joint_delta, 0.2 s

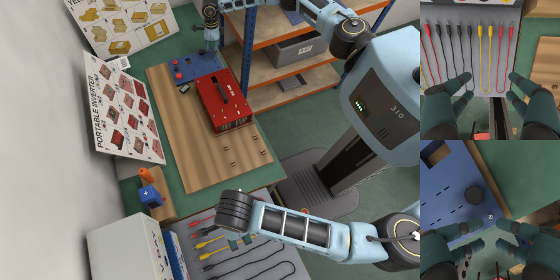R joints 81 89 -94 66 -85 78 -83, 368 -654 39, 0 0 -100, -49 -87 0, 16, tips 19 -16 109, 19 16 109, -19 16 109, -19 -16 109. L joints 100 14 -95 51 -81 94 -52, 601 116 182, 0 0 -100, 2 -100 0, 60, tips 19 38 131, 19 -38 131, -19 -38 131, -19 37 131. Torso joints 682. Base. Camera 645 188 896, -10 -43 -90, -93 35 -6

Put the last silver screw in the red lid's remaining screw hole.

R496501497501503493499501t500500500i500500500m500500500r500500500 L500500500500500500500499t500500500i500500500m500500500r500500500 B500500500
